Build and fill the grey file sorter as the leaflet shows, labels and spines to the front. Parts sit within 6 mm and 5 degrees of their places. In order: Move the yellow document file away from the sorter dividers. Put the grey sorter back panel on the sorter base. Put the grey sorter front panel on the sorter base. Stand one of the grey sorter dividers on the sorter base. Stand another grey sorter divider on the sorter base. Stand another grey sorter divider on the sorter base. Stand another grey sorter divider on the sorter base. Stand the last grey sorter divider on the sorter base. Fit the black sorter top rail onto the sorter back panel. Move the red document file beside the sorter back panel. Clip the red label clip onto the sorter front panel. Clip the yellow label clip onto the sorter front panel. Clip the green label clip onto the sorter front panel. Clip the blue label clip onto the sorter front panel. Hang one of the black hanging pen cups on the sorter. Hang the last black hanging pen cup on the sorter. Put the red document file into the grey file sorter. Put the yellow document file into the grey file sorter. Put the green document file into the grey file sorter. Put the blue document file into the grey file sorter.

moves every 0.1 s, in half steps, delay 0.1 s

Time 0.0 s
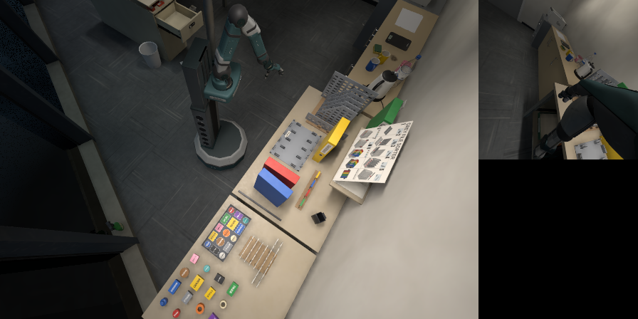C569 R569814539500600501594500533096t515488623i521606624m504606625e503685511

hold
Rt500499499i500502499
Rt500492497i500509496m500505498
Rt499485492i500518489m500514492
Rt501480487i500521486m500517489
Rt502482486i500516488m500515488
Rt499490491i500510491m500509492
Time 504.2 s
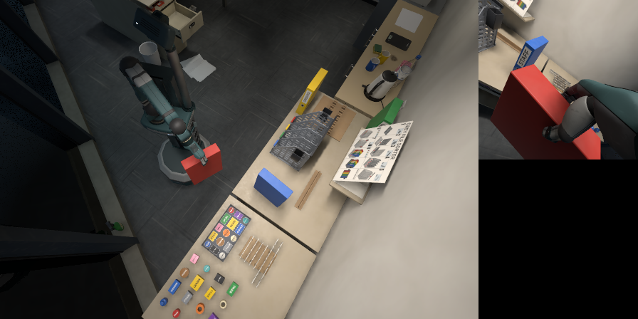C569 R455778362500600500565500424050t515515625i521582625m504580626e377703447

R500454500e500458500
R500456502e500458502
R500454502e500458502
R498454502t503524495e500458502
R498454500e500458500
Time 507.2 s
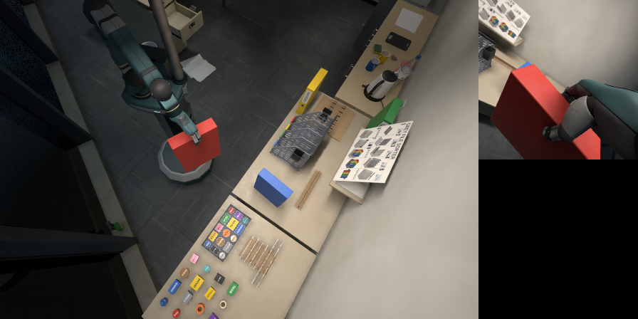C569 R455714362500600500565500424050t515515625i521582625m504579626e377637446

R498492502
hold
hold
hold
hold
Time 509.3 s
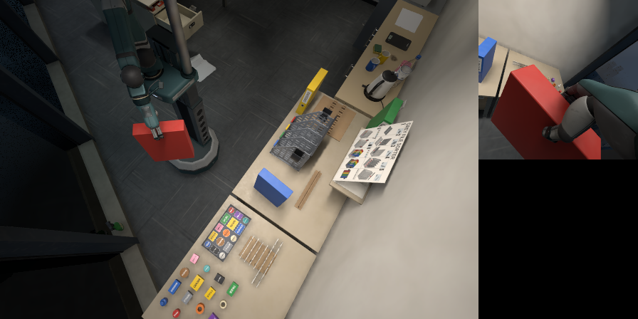C569 R416712369500600500525500403050t515515625i521582625m504579626e383637479

B456504418
B455504416
B455504416
B454504416
R498498500 B454504415
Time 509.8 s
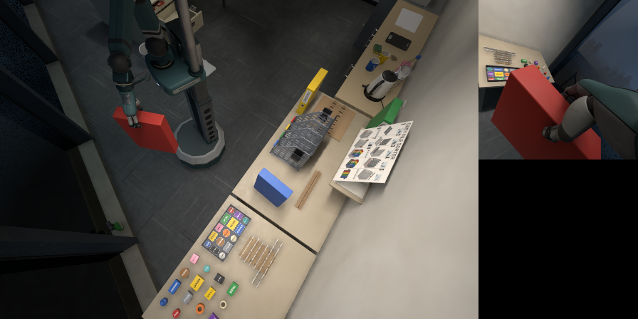C569 R395712382500600500498500400050t515515625i521582625m504579626e395637498

B455504415
B456504416
B456504418
R500496500 B457504421
B459504424
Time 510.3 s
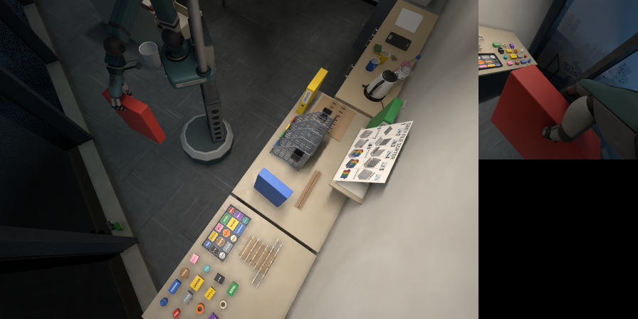C569 R375712405500600500463500407050t515515625i521582625m504579626e414637513

B461503428
B463503432
B465503434
B467503438
B470502444
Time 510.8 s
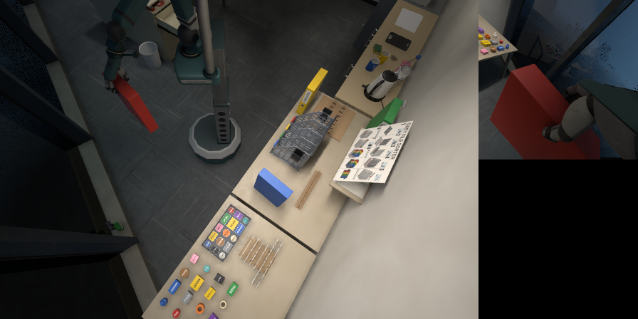C569 R366712427500600500440500420050t515515625i521582625m504579626e432637521

B473502451
R500498498 B476502456
B479502461
B482502468
B485501474
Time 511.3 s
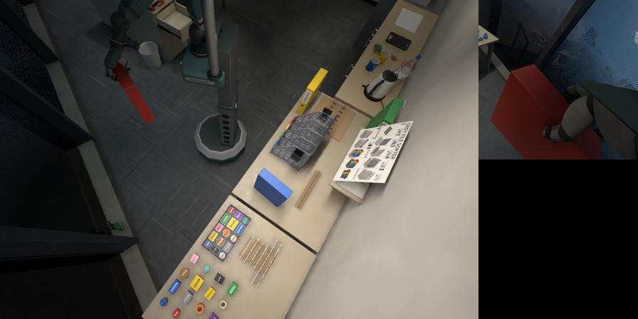C569 R364712442500600500427500432050t515515625i521582625m504579626e446637523

B489501481
R500496500 B493501486
B496501492
B498501497
B497501503
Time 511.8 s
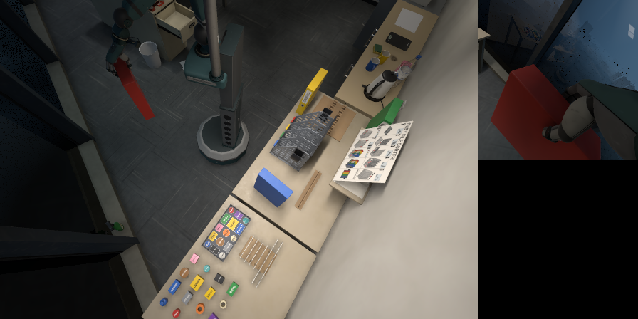C569 R364712449500600500422500438050t515515625i521582625m504579626e451637523

B495501510
B491501519
R504496499 B488501526
B484500534
R504496499 B481500542
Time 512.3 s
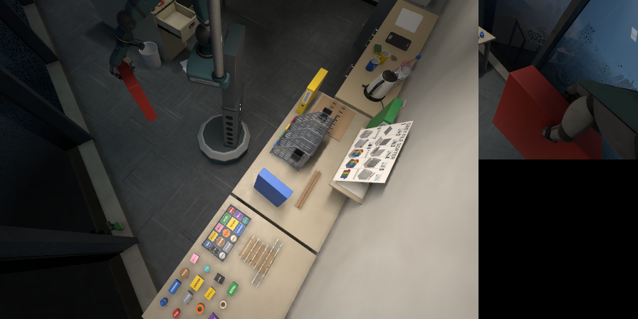C569 R370712444500600500424500435050t515515625i521582625m504579626e455637521

B478500549
B475499556
R502496500 B472499563
B470498569
R504496499 B468498574
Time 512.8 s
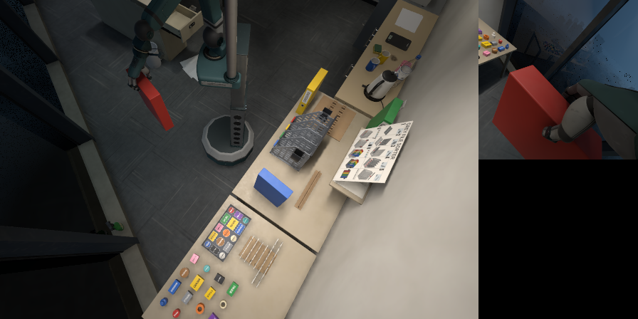C569 R395712427500600500435500424050t515515625i521582625m504579626e467637516

B465497578
B463497581
B461496584
R504496503 B459496586
B457495588
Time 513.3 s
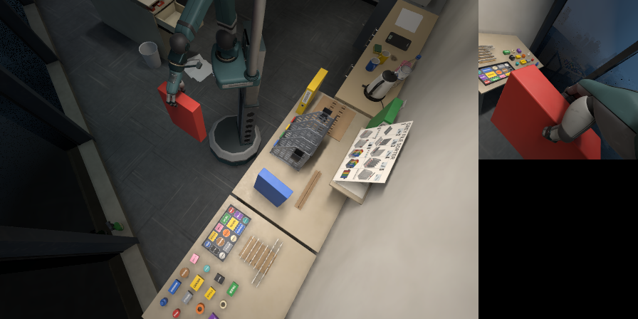C569 R441712408500600500457500410050t515515625i521582625m504579626e487637512

B457495589
B456495589
R500496502500500500500 B455495588
B454495589
R501496504 B455495588
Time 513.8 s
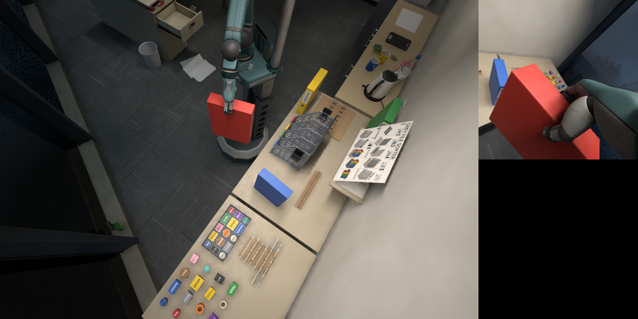C569 R501712401500600500487500401050t515515625i521582625m504579626e512637515

B455495587
B455495585
B455495583
B456495582
B458495579
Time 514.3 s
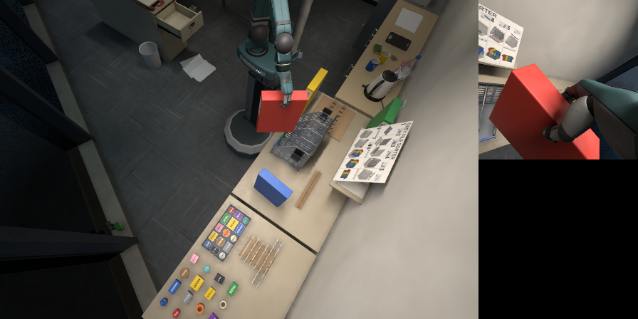C569 R557713413500600500517500401050t515515625i521582625m504579626e536637527

B459495576
B461496572
R498496502 B462496569
B464496566
B466496562
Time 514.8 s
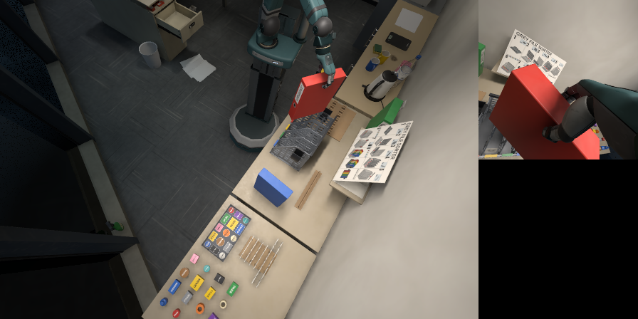C569 R607712441500600500545500411050t515515625i521582625m504579626e553637543

B469497556
B472497550
B474497546
R498496500 B477498540
B480498532
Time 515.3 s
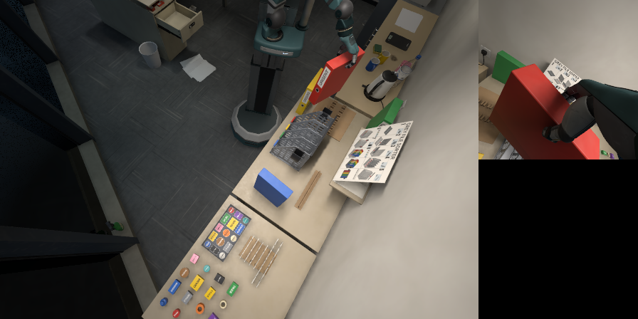C569 R642712476500600500567500426050t515515625i521582625m504579626e563637559

B482498528
B485498524
R498498500 B489498518
B492499513
B495499508
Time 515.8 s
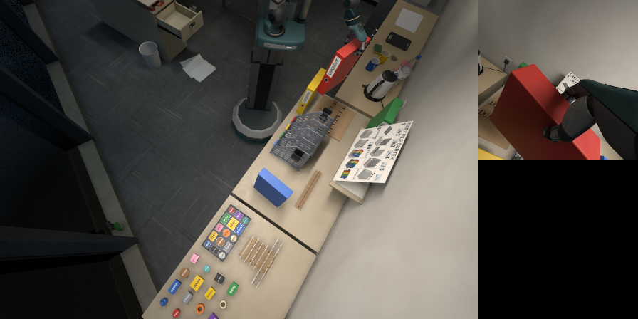C569 R654712495500600500575500434050t515515625i521582625m504579626e566637568

R498496498
hold
hold
hold
hold
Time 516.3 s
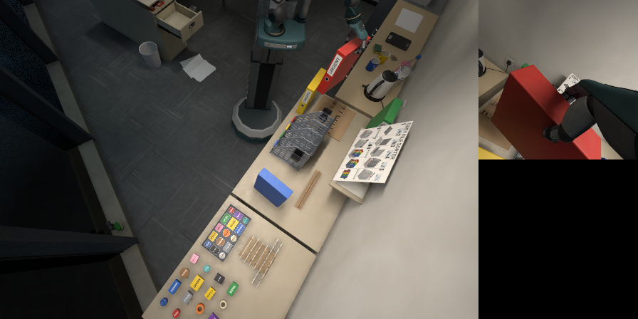C569 R655712497500600500575500434050t515515625i521582625m504579626e567637569

hold
hold
hold
R502504500 B500500500
R506512503500498500500
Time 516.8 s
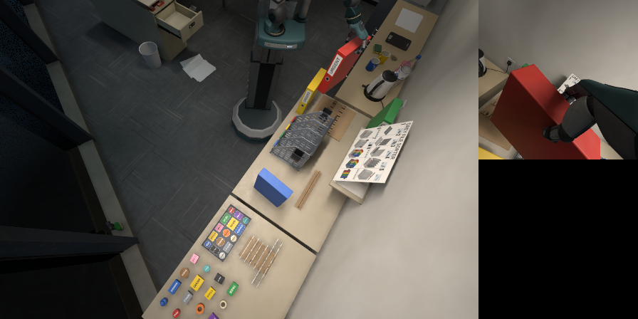C569 R655712497500600500576500435050t515515625i521582625m504579626e567637569

R509524504
R511534506500498500500
R515546509500496500500
R517554509500496500500
R519566510500496500500
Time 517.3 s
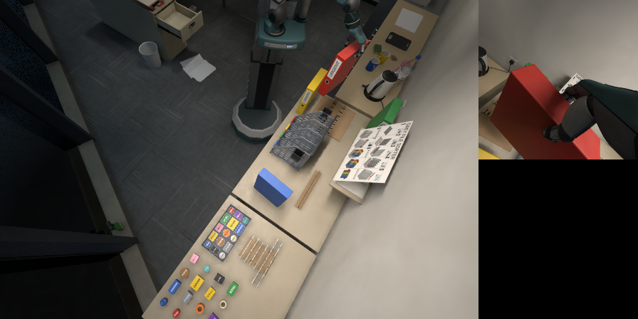C569 R658721498499600500577501436050t515515625i521582625m504579626e570637567

R520576514500494500500
R523586516500492500500
R525594519500492500500
R527598519498494498500
R527598521498494498500
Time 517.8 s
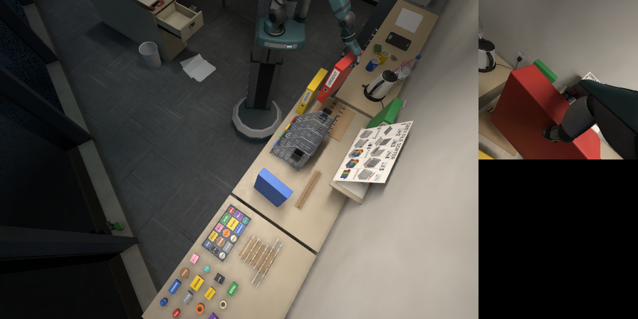C569 R664742501499600500581501441050t515515625i521582625m504579626e581640559

R525598521498492498500
R525598521500492500500
R527598521500492500500
R525598519500494500500
R523592518500494498500
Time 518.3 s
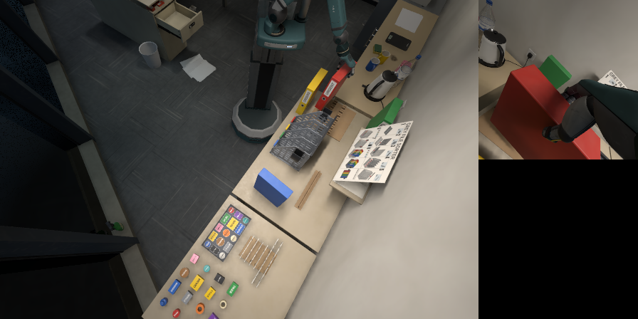C569 R671770506499600499584501446050t515515625i521582625m504579626e599648549

R519582516500494500500
R516570513
R512560510500496500500
R511546508
R507532505
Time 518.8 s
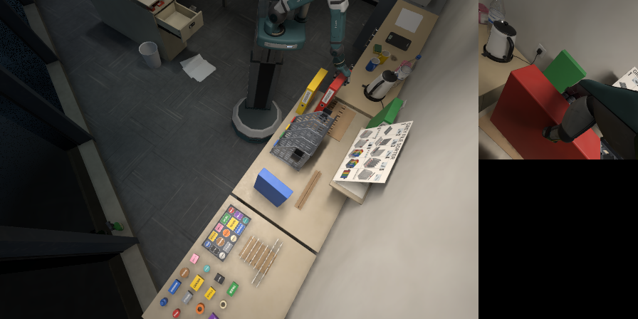C569 R676790510498600500587501450050t515515625i521582625m504579626e614661542

R504522503
R502514502
R500504502500500500500
hold
hold
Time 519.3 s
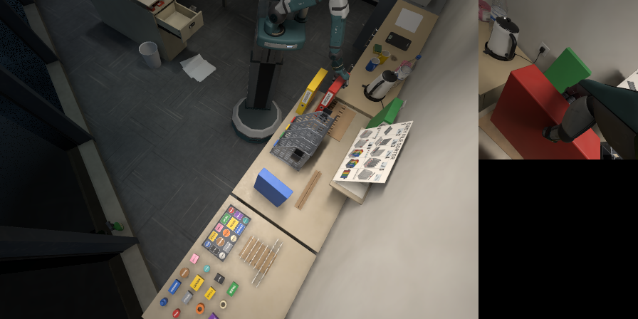C569 R677798510499600500587501451050t515515625i521582625m504579626e618666541

hold
hold
R498506500
R498512500502504498500
R498514500
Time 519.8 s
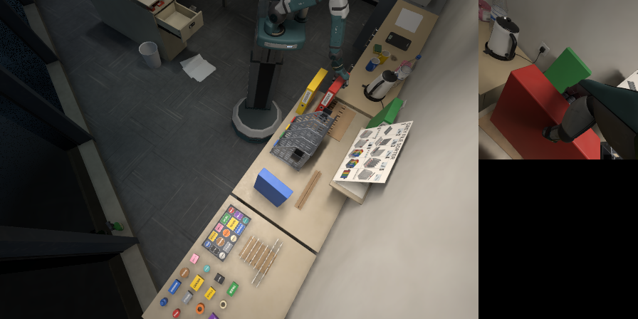C569 R677799510498600500587501451050t515515625i521582625m504579626e618666541

R498512498
R498510500
R500506500
R500502500
Rt503524495m499490498
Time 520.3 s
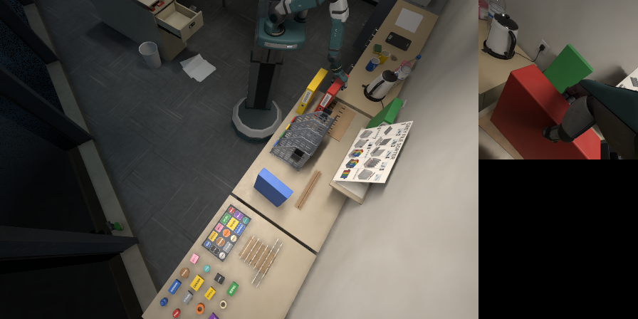C569 R677802510499600501586501449050t515515625i521582625m504579626e620669539

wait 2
R500502502t501512498i500493499m500495499
Rt499500500i501500500m501500500
Rt500498500i500502500m501502500
Rt500497500i500504500m501505500
Rt500490500i500510500m500511500
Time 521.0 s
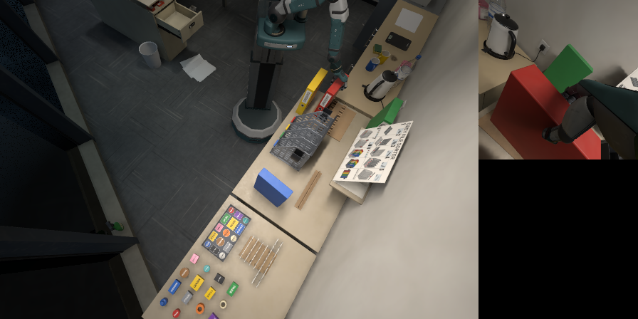C569 R677803510499600501586501449054t515513625i521583625m503580626e620669539

Rt501481499i500517499m500517499
Rt500485500i500511500m500512500
Rt500493500i500504500
Rm500501500
hold
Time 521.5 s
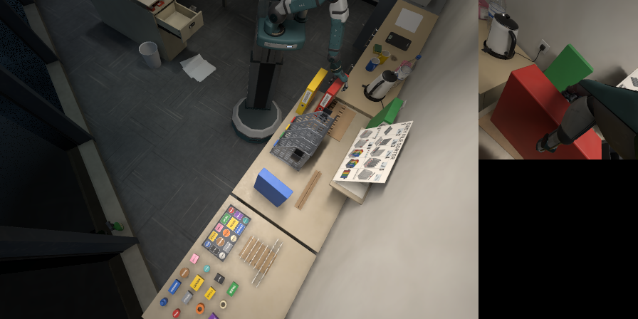C569 R677803510499600501586501449086t515496624i521598625m504596626e620669539

Ri500499500
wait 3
R498486500
R498470500
R500454500
R500446500
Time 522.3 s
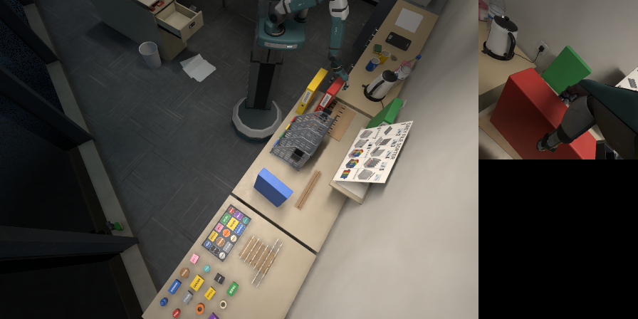C569 R677799510499600501586501449084t515497625i521596625m504597626e619667540

R500440500
R500436500
R500430500
R500430500
R500440500
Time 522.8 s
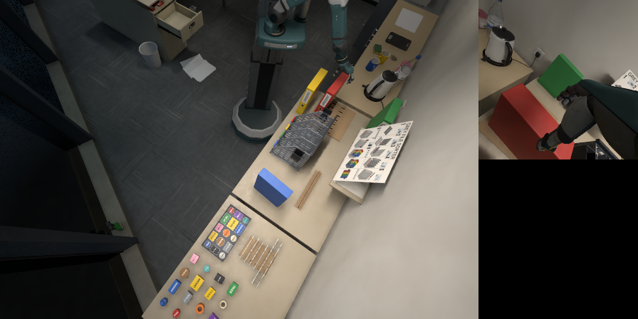C569 R677784510499600501586501449084t515497625i521596625m504597626e610656545

R500456500
R500476500
hold
hold
hold
Rt500499500i500502500
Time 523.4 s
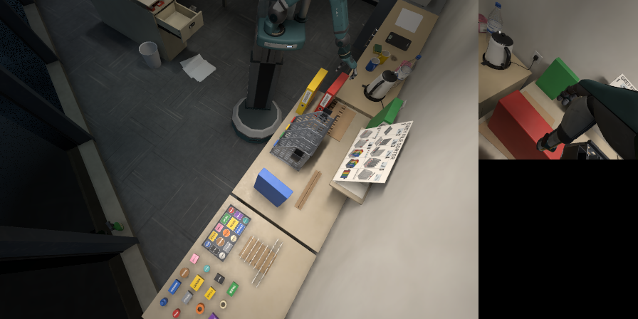C569 R677774510499600501586501449084t515497625i521596625m504597626e604651549

Rt500491498i500511496m500506498
Rt499480493i500519492m500517493
Rt500473487i500527485m500527487
Rt502475484i500524485m500527485
Rt500485488
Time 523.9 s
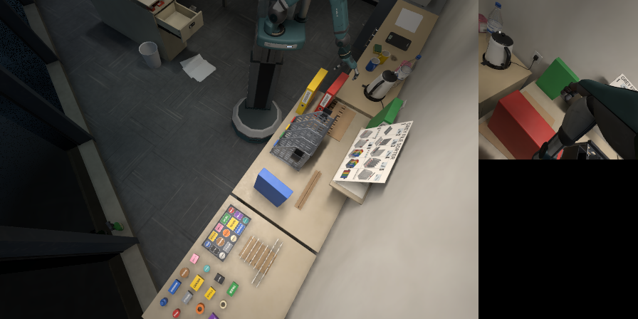C569 R677774510499600501586501449096t514475617i521619615m504617617e604651549

Rt500494494
Rt500498497
hold
Rt489507506i503495505m501496506
Rt492516512
Rt491517511i502495505m500496506
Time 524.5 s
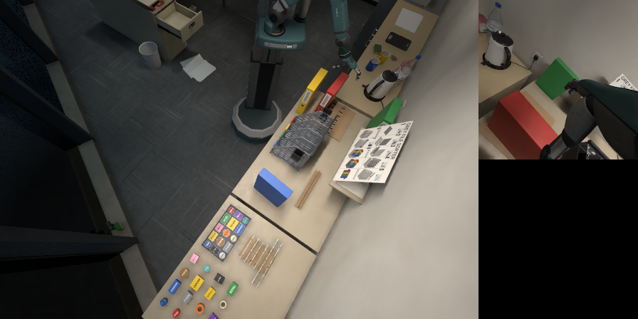C569 R677774510499600501586501449096t510467611i523628609m504628611e604651549

Rt490518508i500495505m500495506
Rt494529508i500497503m500495505
Rt497531507i500499501m500497504
Rt502530505i500503499m500500502
Rm500502501
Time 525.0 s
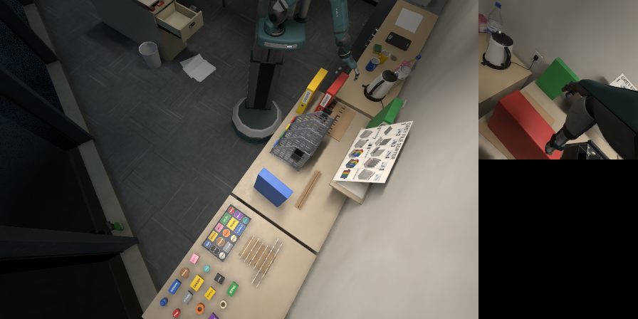C569 R677774510499600501586501449096t500505625i524623615m504622619e604651549

Ri500503499m500504500
Rt501502501i500504498m500504500
Rt501501500m500505499
Rt501502500m500505499
Rm500505498
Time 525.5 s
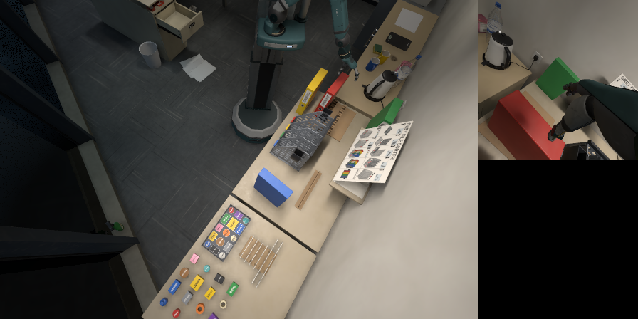C569 R677774510499600501586501449096t503517626i524628612m504629619e604651549

R495502503508504510500t500499500
R490504512521506528500t500499500m500502499
R487508516531508542500t499500500
R488512512534510549500t500501500
R487514504532512549500
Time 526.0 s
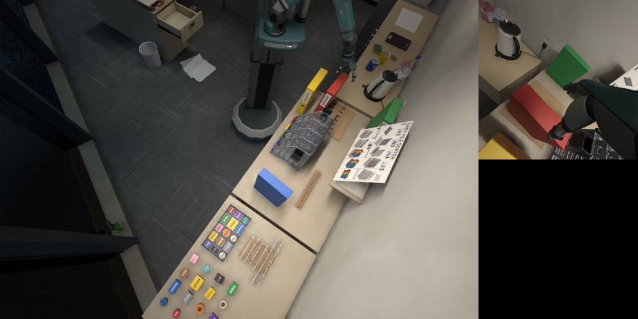C569 R674775513478596517580528447096t503519626i524628612m504633617e606653548

R484514497530514548500
R485510495524512537500
R492504499511506518500t500499500
R498500502503502505500
R498498502
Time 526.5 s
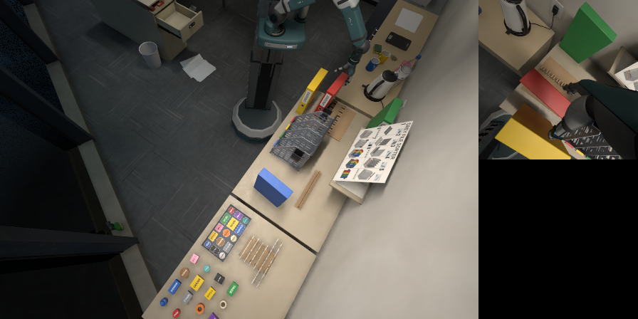C569 R670777514453580538562560450096t503519626i524628612m504633617e615663541

hold
R500508498t499498500i500503498
R505520497
R505536497
R502552498i500499500
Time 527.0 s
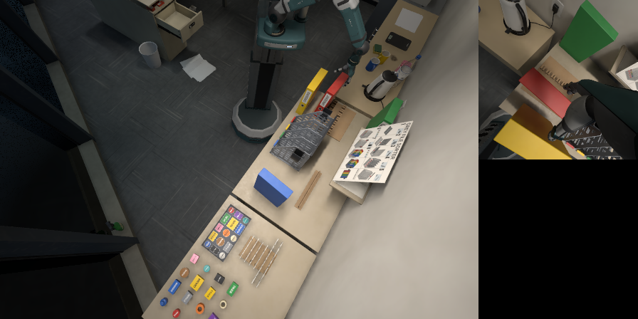C569 R671780514453580538562560450096t502517626i524630611m504633617e616664541

R500560500
R498560502
R497554504
R495548503i500499501
R495538503
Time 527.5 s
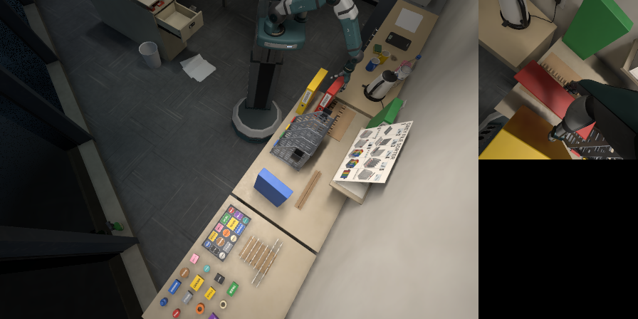C569 R671795514453580538562560450096t502517626i524629611m504633617e621672538

R493524505
R493510505i500501500
hold
R500500500
Ri501500500
